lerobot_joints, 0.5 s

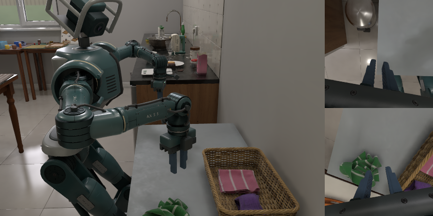R joints 86 80 -88 118 87 -89 -93, 374 -368 897, 1 -2 -100, 76 65 0, 30. L joints 94 71 -99 134 88 -86 53, 321 258 891, 0 0 -100, -18 -98 0, 16. Torso joints 342. Base. Camera 318 -1151 1395, 1 93 -36, 100 -1 -1
{"right_j1.pos": 85.8, "right_j2.pos": 80.4, "right_j3.pos": -87.7, "right_j4.pos": 117.9, "right_j5.pos": 87.5, "right_j6.pos": -88.8, "right_j7.pos": -92.8, "right_grip.pos": 28, "left_j1.pos": 94.3, "left_j2.pos": 71.3, "left_j3.pos": -98.8, "left_j4.pos": 134.5, "left_j5.pos": 87.8, "left_j6.pos": -85.6, "left_j7.pos": 52.7, "left_grip.pos": 14, "t1.pos": 341.6, "forward.pos": 0.0, "left.pos": 0.0, "turn_left.pos": 0.0}

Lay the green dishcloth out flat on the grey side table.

{"right_j1.pos": 77.3, "right_j2.pos": 90.2, "right_j3.pos": -90.8, "right_j4.pos": 126.3, "right_j5.pos": 80.5, "right_j6.pos": -79.5, "right_j7.pos": -143.3, "right_grip.pos": 28, "left_j1.pos": 94.3, "left_j2.pos": 71.3, "left_j3.pos": -98.8, "left_j4.pos": 134.5, "left_j5.pos": 87.8, "left_j6.pos": -85.6, "left_j7.pos": 52.7, "left_grip.pos": 14, "t1.pos": 341.6, "forward.pos": 0.0, "left.pos": 0.0, "turn_left.pos": 0.0}
